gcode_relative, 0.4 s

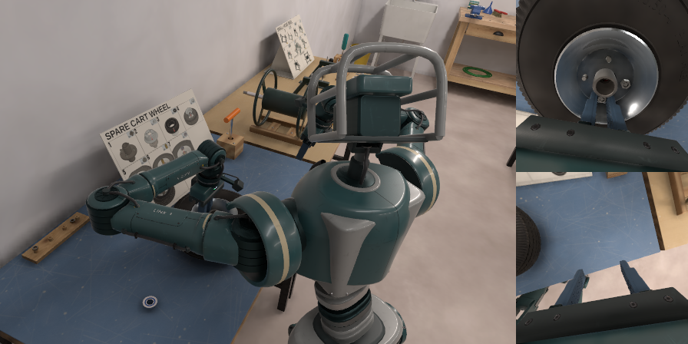R 392 -199 206, 31 3 -95, 49 -86 14, 64. L 393 148 79, 7 3 -100, -51 86 -1, 17. Base. Camera -394 574 844, 66 -50 -56, -55 -83 10

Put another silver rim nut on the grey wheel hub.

T2 G91 G1 X0.2 Y0.5 Z23.1
